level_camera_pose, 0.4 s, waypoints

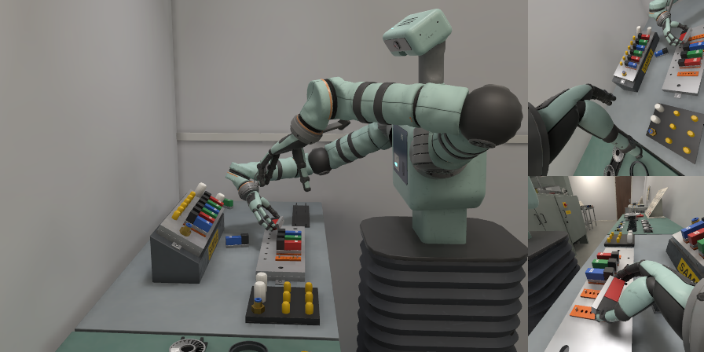R 31 477 1470, 72 68 -15, -25 6 -97, 61, tips 13 4 105, 18 77 105, 4 78 105. L 43 251 1022, 0 100 0, 84 0 -54, 81, tips 13 10 103, 18 -89 104, 3 -90 105. Base. Camera 549, 0 22 97, 100 0 0
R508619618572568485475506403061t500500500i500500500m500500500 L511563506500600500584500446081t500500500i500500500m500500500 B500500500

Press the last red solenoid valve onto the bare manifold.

R509618620554584501492506401047t504544489i498469496m500483498 B500501500
